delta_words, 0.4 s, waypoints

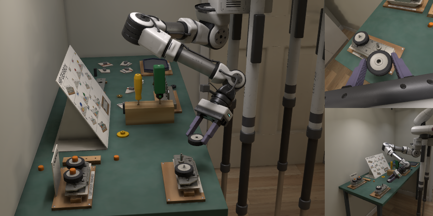R 102 668 1264, -56 63 -53, -69 0 73, 55. Base. Camera 781, -1 41 91, 100 1 0

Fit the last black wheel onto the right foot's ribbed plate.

R left 21 up 2 near 21 close 10
